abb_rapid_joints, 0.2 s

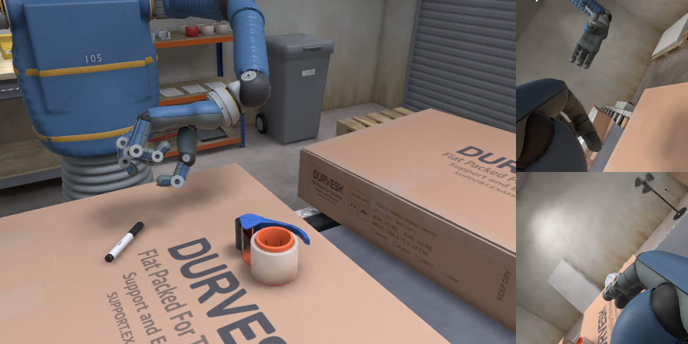R joints 144 30 -39 127 -81 86 97, 537 -395 1241, 34 94 -9, 94 -34 -5, 154, tips 26 -17 196, 37 167 199, 7 168 200, -22 168 194. L joints 96 14 51 47 18 -62 -134, 818 -27 1065, 27 -56 -79, 43 80 -42, 21, tips 30 -42 176, 31 -109 179, 11 -70 120, -18 -65 107. Torso joints 365. Camera 1681 -213 1510, -79 43 -45, 48 88 0
T_ROB_R: MoveAbsJ [144.2,29.6,-39.2,127.3,-80.9,86.5,97.3], vmax, fine, tool0;
T_ROB_R: g_MoveTo 153.6;
T_ROB_R: Set_thumb [26.3,-17.3,196.4];
T_ROB_R: Set_index [37.1,167.0,198.5];
T_ROB_R: Set_middle [7.0,167.8,199.6];
T_ROB_R: Set_ring [-22.1,168.4,193.7];
T_ROB_L: MoveAbsJ [95.5,13.8,50.9,47.3,17.6,-61.7,-133.9], vmax, fine, tool0;
T_ROB_L: g_MoveTo 21.4;
T_ROB_L: Set_thumb [29.7,-42.1,175.7];
T_ROB_L: Set_index [31.0,-108.6,178.7];
T_ROB_L: Set_middle [10.7,-70.1,119.5];
T_ROB_L: Set_ring [-18.3,-64.5,106.9];
Set_torso [365.5];

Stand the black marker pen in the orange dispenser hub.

T_ROB_L: MoveAbsJ [94.5,8.7,49.4,44.3,12.7,-60.1,-140.8], vmax, fine, tool0;
T_ROB_L: g_MoveTo 21.3;
T_ROB_L: Set_thumb [29.8,-41.9,175.7];
T_ROB_L: Set_index [31.1,-108.6,178.2];
T_ROB_L: Set_middle [10.6,-70.2,118.9];
T_ROB_L: Set_ring [-18.3,-64.5,107.1];
